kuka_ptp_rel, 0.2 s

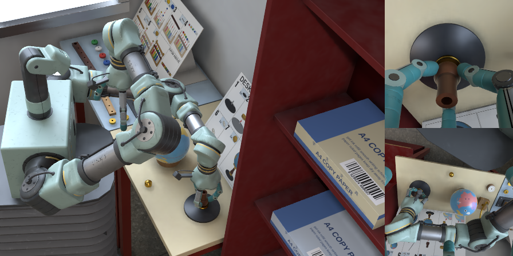R joints 128 9 -65 105 -92 132 152, 251 6 427, 0 0 -100, 0 100 0, 142, tips 0 -82 147, 71 41 147, -71 41 147. L joints 79 6 -82 83 -142 117 155, 501 -39 51, 0 0 -100, -47 88 0, 27, tips 0 20 146, 21 -11 147, -19 -11 147. Torso joints 313. Base. Camera 242 -1192 1533, 12 70 -70, 99 -11 7

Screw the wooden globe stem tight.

R: PTP_REL {A1 -0.02, A2 0.02, A3 -0.03, A4 -0.02, A5 -0.02, A6 0.00, A7 -0.06}
L: PTP_REL {A1 0.85, A2 0.07, A3 -1.94, A4 -0.36, A5 2.57, A6 -2.63, A7 -10.89}
L: GRIP(12.5)
